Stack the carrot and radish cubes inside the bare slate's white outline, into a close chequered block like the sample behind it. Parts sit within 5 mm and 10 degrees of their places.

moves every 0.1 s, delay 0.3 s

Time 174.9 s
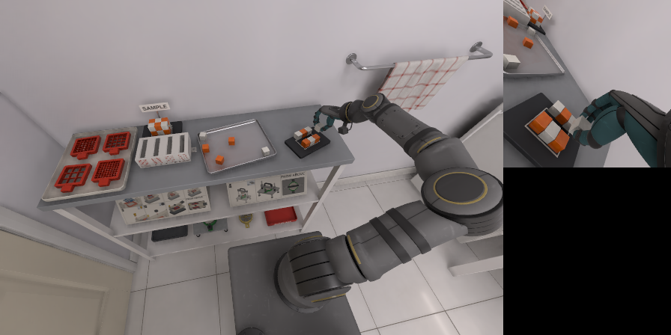C554 R565626389488598518446479582018t512522604i518552605m504553605e585572284

hold
R499506501500501500500
R498512501499502499500
R498516501
R498517501499502499500
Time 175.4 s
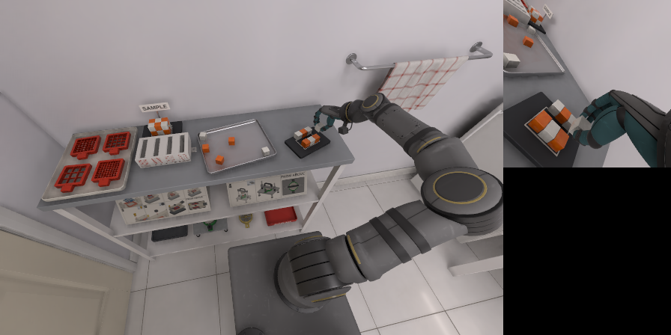C554 R565626389489598518446479582018t512522604i518552605m504553605e585572284

R500515500500501499500
R500513501
R500510500
R499508501
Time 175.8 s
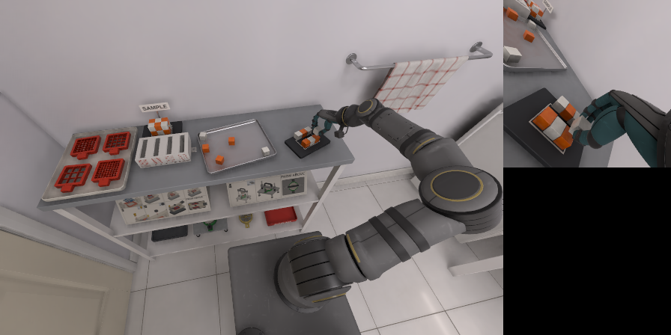C554 R564631390490598517448480583018t512522604i518552605m504553605e585573285

Rt502514496i499492498
hold
R500500500
hold
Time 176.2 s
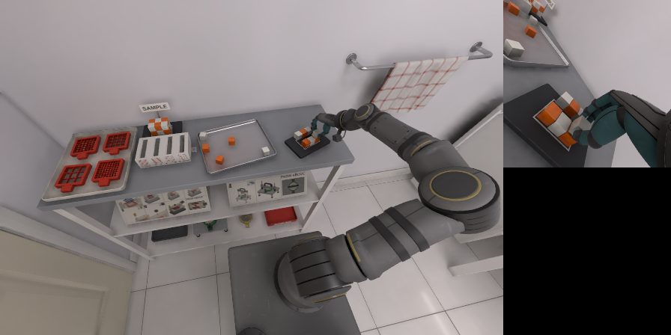C554 R564635390491598517448480583018t512522604i518552605m504553605e585574286

hold
Rt501507498i500495498m500498499
Rt499500500i500499500m500499500
Rt500499500i500501500m500501500
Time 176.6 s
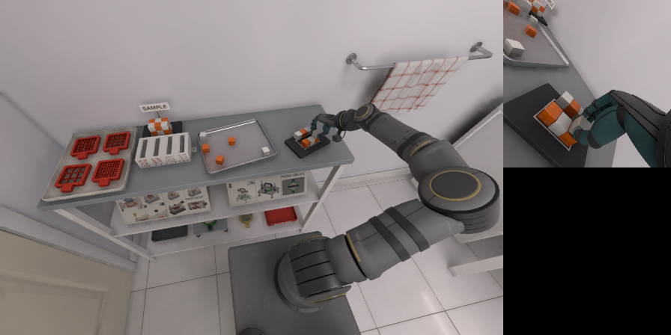C554 R564635390491598517448480583018t513522604i517553606m504553605e585574286

Rt500499500i500502500m500502500
Rt500499500i500502500m500503500
Rt500498500i500503500m500503500
Rt500492500i500510500m500509500
